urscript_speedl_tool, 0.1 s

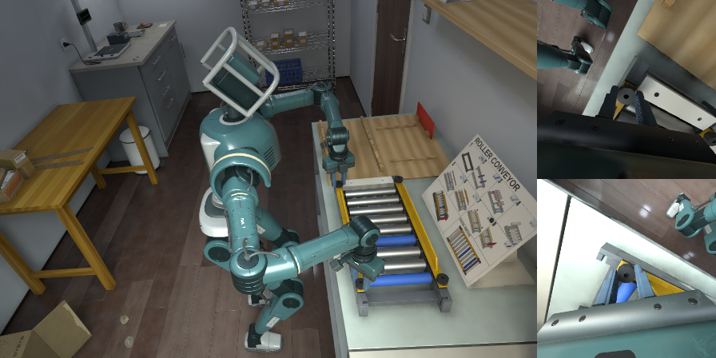R 160 883 633, 0 100 0, -65 0 76, 29. L 166 883 1090, 0 100 0, 96 0 29, 29. Base. Camera 972, -7 61 79, 99 12 0

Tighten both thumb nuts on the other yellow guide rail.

speedl(in_tool([0.000, 0.001, 0.000, 0.05, -0.01, -1.33]), a=5) # right
rq_move(153) # right
speedl(in_tool([0.000, 0.000, 0.000, -0.01, 0.04, -1.37]), a=5) # left
rq_move(153) # left
set_base([0.000, 0.000, 0.00])
